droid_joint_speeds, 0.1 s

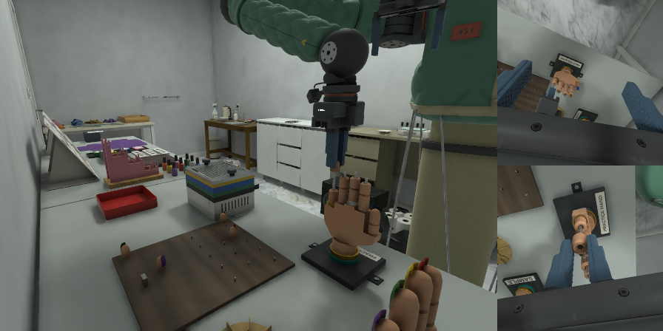R joints 102 46 -121 121 84 -66 -5, 642 -189 1027, 0 0 -100, -98 19 0, 17. L joints 144 3 -121 128 131 -45 91, 441 -135 1262, 0 0 -100, 0 100 0, 110. Torso joints 835. Base. Camera 1161 32 1167, -72 -64 -27, -66 75 -2

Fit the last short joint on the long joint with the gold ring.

[-0.07, -0.03, -0.01, -0.03, -0.06, 0.04, 0.03, 1.00, 0.00, 0.00, 0.00, 0.00, 0.00, 0.00, 0.00, 0.00, 0.000, 0.000, 0.000, 0.00]
